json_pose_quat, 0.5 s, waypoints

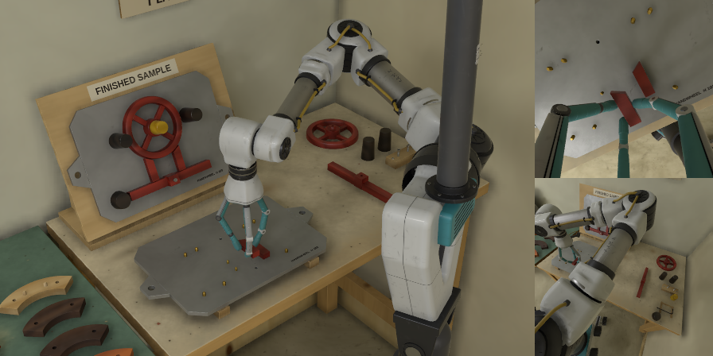R 443 -24 84, 1 -1 -100, -98 -20 -1, 25, tips 0 -17 199, 19 11 200, -15 8 199. Base. Camera -290 1068 1141, 44 -71 -55, -86 -51 -2
{"arm": {"position": [0.443, -0.024, 0.084], "rotation": [0.002, 0.774, -0.633, 0.006], "gripper": 0.025, "thumb": [0.000, -0.017, 0.199], "index": [0.019, 0.011, 0.200], "middle": [-0.015, 0.008, 0.199]}, "base": [0.000, 0.000, 0.000]}

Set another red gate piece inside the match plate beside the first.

{"arm": {"position": [0.442, -0.024, 0.085], "rotation": [0.001, 0.774, -0.633, 0.006], "gripper": 0.008, "thumb": [0.000, -0.014, 0.199], "index": [0.012, 0.007, 0.198], "middle": [-0.012, 0.009, 0.199]}, "base": [0.031, 0.029, 0.001]}
